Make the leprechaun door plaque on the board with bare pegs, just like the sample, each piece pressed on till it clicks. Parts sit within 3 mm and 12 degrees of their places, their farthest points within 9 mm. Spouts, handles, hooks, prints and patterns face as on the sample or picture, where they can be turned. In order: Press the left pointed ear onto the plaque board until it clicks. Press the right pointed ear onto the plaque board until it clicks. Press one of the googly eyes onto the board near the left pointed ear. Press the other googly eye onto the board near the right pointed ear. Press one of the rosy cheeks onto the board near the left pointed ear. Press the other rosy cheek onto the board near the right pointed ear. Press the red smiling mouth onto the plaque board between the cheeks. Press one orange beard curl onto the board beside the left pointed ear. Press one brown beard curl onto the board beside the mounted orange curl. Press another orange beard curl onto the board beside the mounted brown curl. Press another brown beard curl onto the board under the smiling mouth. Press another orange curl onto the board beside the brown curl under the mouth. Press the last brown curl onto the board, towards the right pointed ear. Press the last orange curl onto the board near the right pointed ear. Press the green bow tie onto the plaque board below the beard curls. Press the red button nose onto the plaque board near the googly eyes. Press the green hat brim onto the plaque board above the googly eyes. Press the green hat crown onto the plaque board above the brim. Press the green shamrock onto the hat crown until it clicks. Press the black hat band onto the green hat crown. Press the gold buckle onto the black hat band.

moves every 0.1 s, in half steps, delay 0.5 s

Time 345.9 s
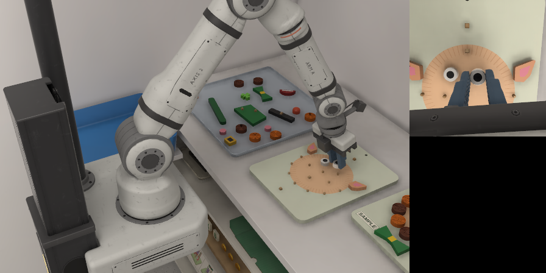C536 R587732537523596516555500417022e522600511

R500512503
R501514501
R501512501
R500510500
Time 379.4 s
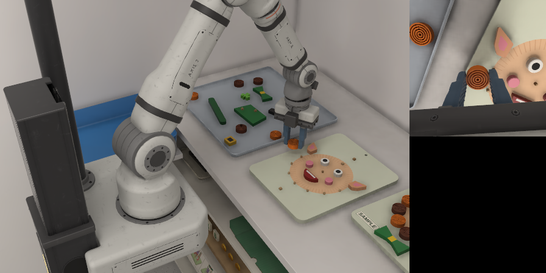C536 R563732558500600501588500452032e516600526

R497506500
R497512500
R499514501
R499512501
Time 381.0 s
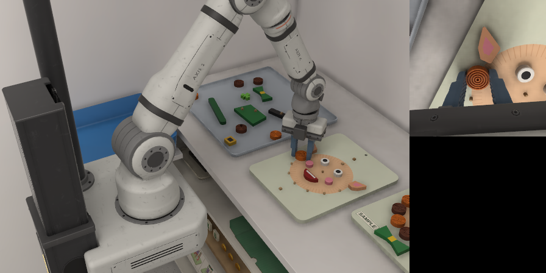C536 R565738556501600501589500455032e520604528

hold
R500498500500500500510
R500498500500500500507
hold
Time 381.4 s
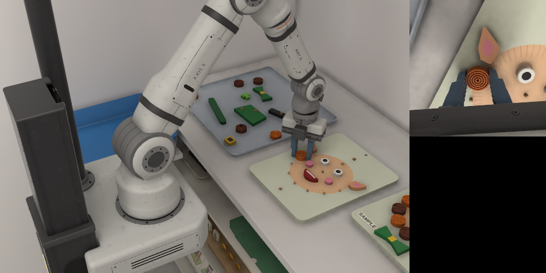C536 R565739556501600501589500455032e520604528

hold
R499498499
hold
R499490499
R500474500
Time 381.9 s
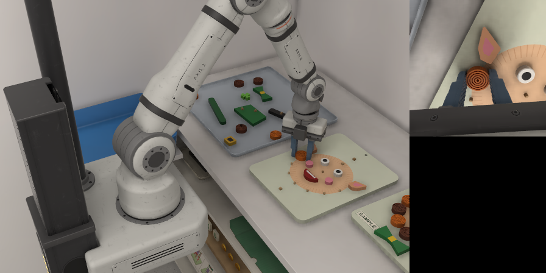C536 R565739556500600501589500455033e520604528

R488462511
R467464533
R442476553500502500507
R429486568500504500500
R422494574500504500500
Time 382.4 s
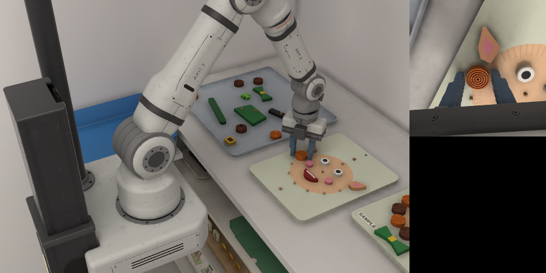C536 R565737556500600501589500455039e519602527

R419496577500504500500
R417500578
R416500577501504501500
R420502573501504501500
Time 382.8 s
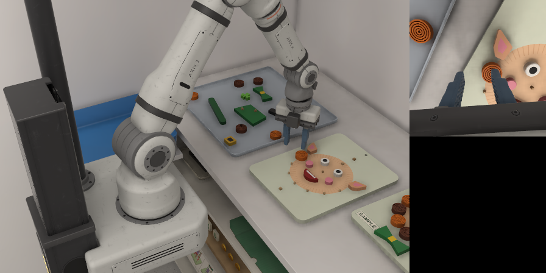C536 R559731562501600501589500455039e513599528

R429506568501504501500
R444508554
R462510538500502500500
R478508520
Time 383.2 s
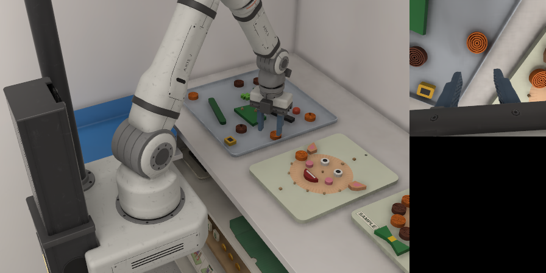C536 R542730578501600500588499452046e504598536

R491506508
hold
hold
hold
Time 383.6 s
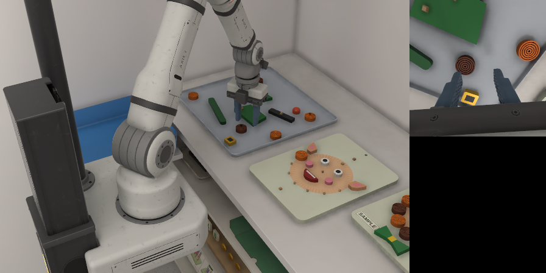C536 R526731593501600501587500450046e496600545

R500518500
R501536499
R501538499
R500528500
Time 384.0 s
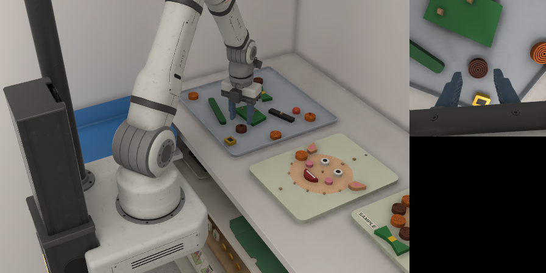C536 R524732595501600500586500449046e496600546

R499516499
R500510500
R500504500
hold
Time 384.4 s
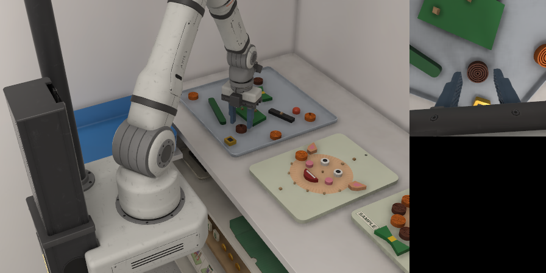C536 R524737595501600500586500450046e497602548

R499500499500500500460
R500500500500500500460
R500500500500500500460
R500498500500500500460
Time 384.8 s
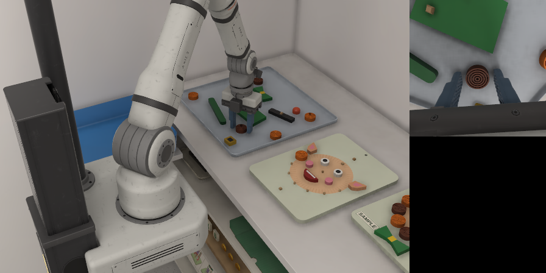C536 R524741595501600500586500450046e498605550

R500498500500500500466
R500500500
R500496500
R500478500
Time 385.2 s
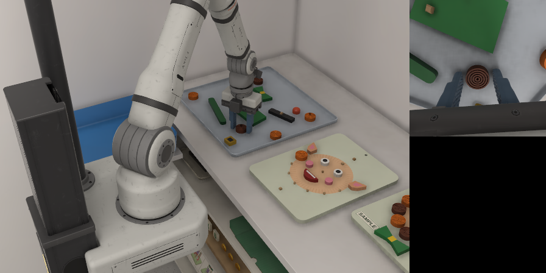C536 R524741595501600501586500450039e498605550

R502456496
R515452475
R533460450
R551474429499502501500
R562486414
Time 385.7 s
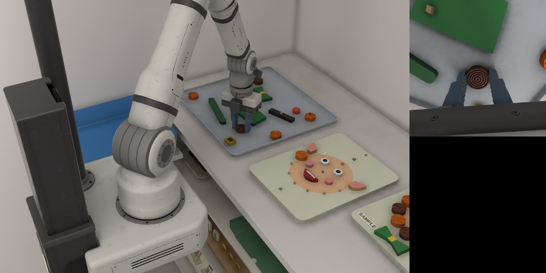C536 R524740595501600500586500450032e498605550

R566494407500502500500
R568498405
R568500405
R566502407
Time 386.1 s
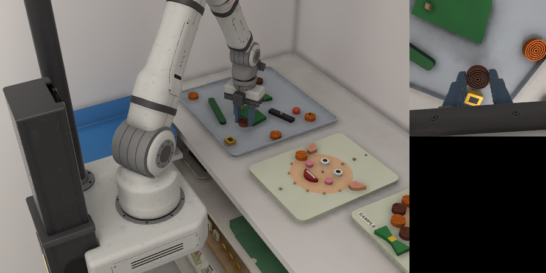C536 R529731588501600501586500450032e498598540

R560504415499502499500
R553508424
R539514445
R526516466
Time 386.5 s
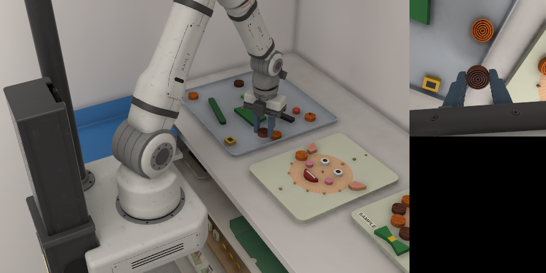C536 R541730571500600501586501448032e503596532

R511510485
hold
hold
hold
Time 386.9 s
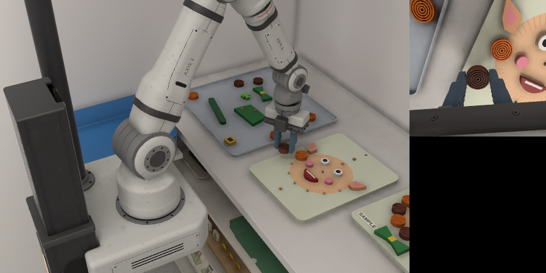C536 R555731552500600501585500448032e512596523

R501508501
R501516501
R500518500
R500514500
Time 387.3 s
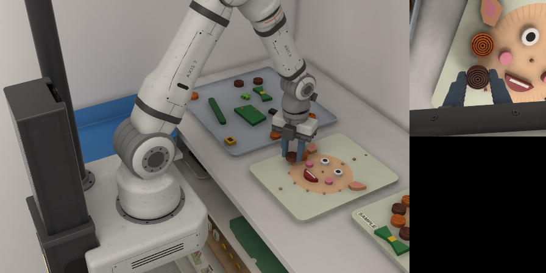C536 R557733549501600500585500448032e513597522

R500510500
R500510500
R500512500
R500516500
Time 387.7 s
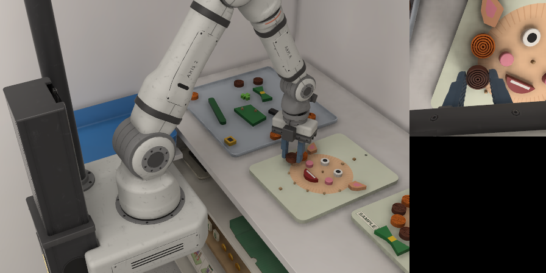C536 R557735549501600500585500448032e514598523

R500520500
R500526500
R500526500
R500524500
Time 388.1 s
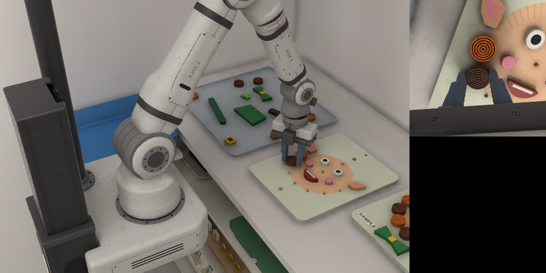C536 R557738549501600500585500448032e516600524

R500512500
R500502500
R500500500
R500498500
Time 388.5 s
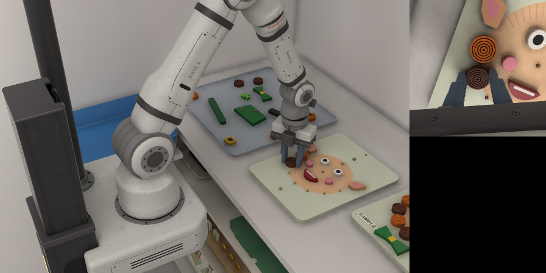C536 R557738549501600501585499448033e517600525

hold
hold
R500498500501500501510
R500498500501500501507
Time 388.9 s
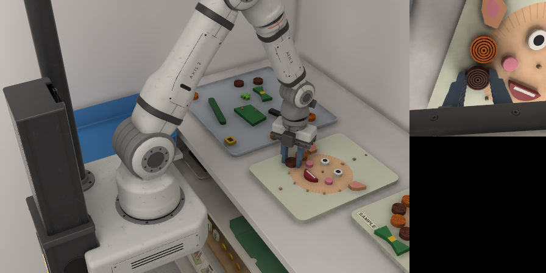C536 R557739549501600501585500448032e517600524

hold
hold
R500490500
R500474500
